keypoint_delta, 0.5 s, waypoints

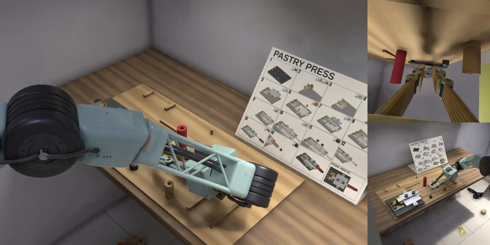R -58 781 890, -64 34 69, -73 0 -68, 24. Base. Camera 844, 0 60 80, 100 0 0

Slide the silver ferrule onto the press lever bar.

R495499506493500493506501505 B500500500
